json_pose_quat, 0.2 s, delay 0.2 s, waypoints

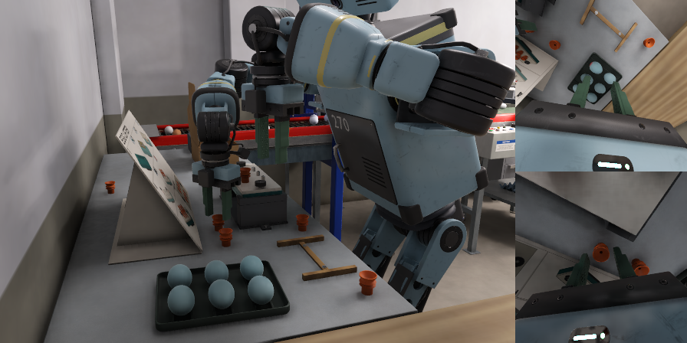R 482 60 46, 0 0 -100, -62 78 0, 44. L 424 307 239, -1 0 -100, -38 93 0, 38. Base. Camera 643 988 404, -26 -93 -27, -96 28 -2
{"right": {"position": [0.482, 0.060, 0.046], "rotation": [0.000, -0.328, 0.945, 0.000], "gripper": 0.044}, "left": {"position": [0.424, 0.307, 0.239], "rotation": [0.003, 0.193, -0.981, 0.000], "gripper": 0.038}, "base": [0.000, 0.000, 0.000]}

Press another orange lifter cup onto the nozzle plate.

{"right": {"position": [0.482, 0.060, 0.024], "rotation": [0.004, -0.326, 0.945, 0.001]}, "left": {"position": [0.423, 0.307, 0.240], "rotation": [0.002, 0.198, -0.980, 0.004]}, "base": [0.000, 0.001, -0.001]}
